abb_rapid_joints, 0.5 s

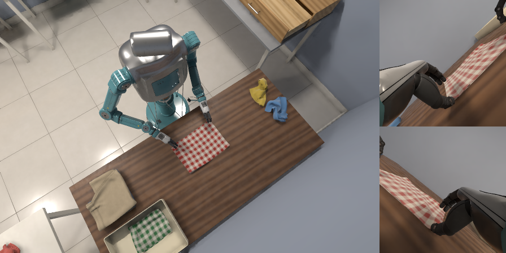R joints 2 41 -32 114 -26 -21 66, 470 -173 47, 54 28 -79, 78 20 60, 46, tips 15 16 124, 21 78 125, 4 77 125. L joints -12 11 -20 119 -26 -26 30, 445 134 46, 59 -10 -80, -79 13 -60, 46, tips 15 -16 124, 21 -77 126, 5 -77 125. Torso joints 305. Base. Camera 787 -250 1487, -24 16 -96, 55 83 0
T_ROB_R: MoveAbsJ [1.8,40.9,-31.8,114.1,-25.5,-21.0,65.8], vmax, fine, tool0;
T_ROB_R: g_MoveTo 46.5;
T_ROB_R: Set_thumb [15.5,15.9,124.2];
T_ROB_R: Set_index [21.0,77.6,125.0];
T_ROB_R: Set_middle [4.2,77.2,125.0];
T_ROB_L: MoveAbsJ [-12.2,10.8,-19.8,119.0,-26.2,-26.4,30.4], vmax, fine, tool0;
T_ROB_L: g_MoveTo 45.9;
T_ROB_L: Set_thumb [15.5,-16.2,124.4];
T_ROB_L: Set_index [20.7,-76.9,125.8];
T_ROB_L: Set_middle [4.6,-77.3,125.5];
Set_torso [305.3];
Set_base [0.0,0.0,0.0];

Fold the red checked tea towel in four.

T_ROB_R: MoveAbsJ [4.7,51.7,-35.1,125.6,-13.2,-32.6,64.3], vmax, fine, tool0;
T_ROB_R: Set_thumb [15.3,15.3,124.4];
T_ROB_R: Set_index [20.5,78.1,124.8];
T_ROB_R: Set_middle [4.1,77.2,125.0];
T_ROB_L: MoveAbsJ [-11.4,16.9,-21.6,131.0,-17.8,-43.4,27.0], vmax, fine, tool0;
T_ROB_L: g_MoveTo 45.8;
T_ROB_L: Set_thumb [15.4,-16.6,124.4];
T_ROB_L: Set_index [20.8,-76.9,125.8];
T_ROB_L: Set_middle [4.6,-77.2,125.5];
Set_base [0.1,0.0,0.0];
